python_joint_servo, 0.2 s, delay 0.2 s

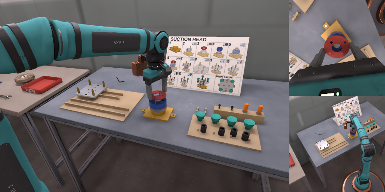R joints 9 -3 105 0 77 -85, 618 -87 933, 0 0 -100, -97 23 0, 79. Camera 60 -453 1315, 68 53 -51, 58 -81 -8
arm.servo_j([0.156, -0.047, 1.841, 0.001, 1.346, -1.489])
arm.gripper.move(0.079)

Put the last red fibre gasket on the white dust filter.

arm.servo_j([0.153, -0.045, 1.850, 0.001, 1.335, -1.486])
arm.gripper.move(0.069)
